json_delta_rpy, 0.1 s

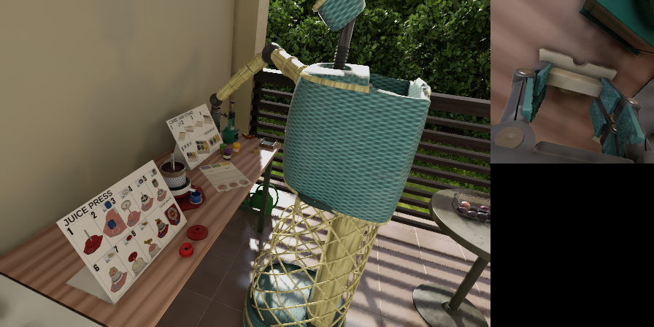R 808 -563 35, 0 0 -100, -28 96 0, 61. Base. Camera -11 1092 774, 29 -84 -47, -93 -37 8

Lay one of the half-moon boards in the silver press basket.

{"arm": {"position": {"x": -0.1, "y": 0.9, "z": 3.9}, "grip": 0.46}}
